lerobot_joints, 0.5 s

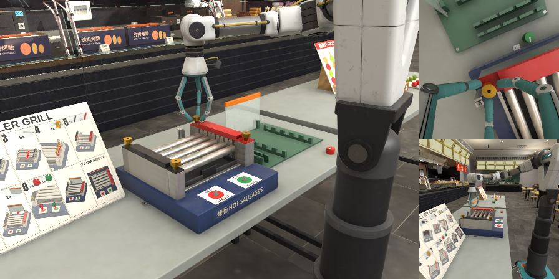R joints 65 44 -75 92 72 -88 -74, 614 -265 941, 0 0 -100, -49 87 0, 32, tips 0 -22 199, 19 11 199, -19 11 199. Torso joints 490. Base. Camera -140 641 1326, 57 -73 -37, -80 -61 -2
{"j1.pos": 64.6, "j2.pos": 43.8, "j3.pos": -74.7, "j4.pos": 91.5, "j5.pos": 71.7, "j6.pos": -87.8, "j7.pos": -73.5, "grip.pos": 18, "thumb_x.pos": 0.0, "thumb_y.pos": -22.0, "thumb_z.pos": 199.3, "index_x.pos": 19.3, "index_y.pos": 10.9, "index_z.pos": 199.2, "middle_x.pos": -19.3, "middle_y.pos": 11.3, "middle_z.pos": 199.2, "t1.pos": 489.9, "forward.pos": 0.0, "left.pos": 0.0, "turn_left.pos": 0.0}

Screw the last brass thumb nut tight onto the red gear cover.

{"j1.pos": 68.8, "j2.pos": 44.8, "j3.pos": -80.9, "j4.pos": 91.8, "j5.pos": 74.7, "j6.pos": -84.2, "j7.pos": -153.1, "grip.pos": 18, "thumb_x.pos": 0.0, "thumb_y.pos": -21.4, "thumb_z.pos": 199.2, "index_x.pos": 18.9, "index_y.pos": 10.2, "index_z.pos": 199.1, "middle_x.pos": -18.9, "middle_y.pos": 11.0, "middle_z.pos": 199.1, "t1.pos": 490.8, "forward.pos": 0.0, "left.pos": -0.1, "turn_left.pos": 0.0}
